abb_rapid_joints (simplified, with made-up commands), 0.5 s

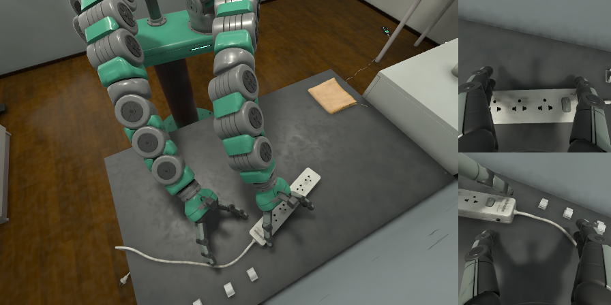R joints -55 23 36 12 69 7 -32, 912 -12 34, 77 35 -53, 51 -84 19, 126, tips 0 -75 146, 12 74 147, -12 74 147. L joints 25 26 -26 6 -30 17 153, 939 155 43, 61 28 -74, 35 -93 -6, 126, tips 0 75 145, 12 -74 147, -12 -74 147. Camera 1000 -30 633, -48 16 -86, 35 94 -2
T_ROB_R: MoveAbsJ [-55.0,22.6,35.9,11.6,69.3,6.7,-31.7], v10, fine, tool0;
T_ROB_R: g_MoveTo 126.1;
T_ROB_R: Set_thumb [0.0,-74.9,145.6];
T_ROB_R: Set_index [11.5,73.7,146.7];
T_ROB_R: Set_middle [-11.5,73.7,146.7];
T_ROB_L: MoveAbsJ [24.9,25.8,-25.9,6.1,-30.2,16.8,152.7], v10, fine, tool0;
T_ROB_L: g_MoveTo 126.1;
T_ROB_L: Set_thumb [0.0,75.1,145.5];
T_ROB_L: Set_index [11.5,-74.1,146.5];
T_ROB_L: Set_middle [-11.5,-74.1,146.5];

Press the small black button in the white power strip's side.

T_ROB_R: MoveAbsJ [-55.3,23.6,36.0,11.7,85.4,7.7,-45.6], v20, fine, tool0;
T_ROB_R: Set_index [11.5,73.6,146.8];
T_ROB_R: Set_middle [-11.5,73.6,146.8];
T_ROB_L: MoveAbsJ [25.0,25.8,-26.0,6.2,-30.5,16.6,153.2], v10, fine, tool0;
